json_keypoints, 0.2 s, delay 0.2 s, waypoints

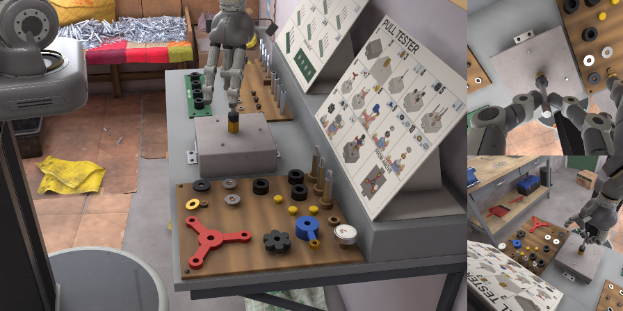R 507 -53 193, -2 -9 -100, -56 -83 9, 6, tips 0 -16 176, 30 95 177, 0 13 178, -30 95 176. Camera 220 -1124 716, 22 81 -55, 97 -26 0
{"arm": {"points": [509.6, -42.1, 312.9, 514.5, -42.5, 192.3, 500.2, -63.6, 194.5], "thumb": [0.0, -15.8, 176.1], "index": [30.3, 94.7, 176.5], "middle": [0.0, 13.0, 177.6], "ring": [-30.3, 94.9, 176.4]}}

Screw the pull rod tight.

{"arm": {"points": [515.3, -48.4, 313.3, 514.9, -53.0, 193.0, 495.1, -54.9, 194.8], "thumb": [0.0, -4.6, 171.6], "index": [30.3, 94.4, 176.7], "middle": [0.0, -3.3, 170.5], "ring": [-30.3, 94.5, 176.6]}}
